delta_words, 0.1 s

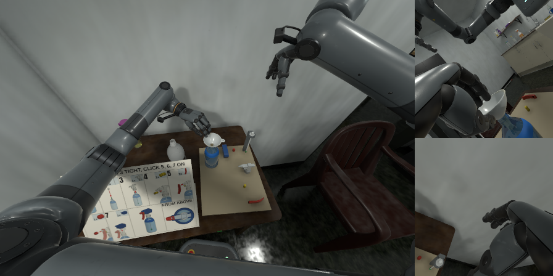R 231 230 450, 0 100 -1, 9 1 100, 96, tips 17 -13 122, 29 106 123, 6 107 125, -18 107 121. L -19 456 428, 53 80 -29, -67 60 44, 23, tips 17 -27 123, 25 -66 125, 6 -67 125, -13 -40 66. Base. Head 6 49. Camera 681, 0 75 66, 100 0 0

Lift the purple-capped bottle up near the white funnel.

R left 2 away 1 tipaway 0t500500500i500500500m500500500r500500500 L left 12 up 14 away 6 tipaway 0 open 1t500501500i500500500m500500500r500500500 B500500500 E500500
